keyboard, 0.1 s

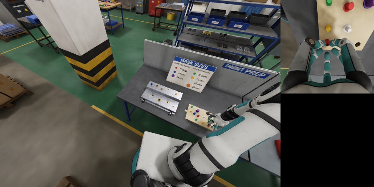R 614 802 261, 0 100 0, 99 0 16, 28, tips 0 -22 146, 20 -7 146, 13 18 146, -13 18 147, -21 -6 147. Base. Camera 866, 0 81 59, 100 0 0

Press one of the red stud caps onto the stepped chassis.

> a1
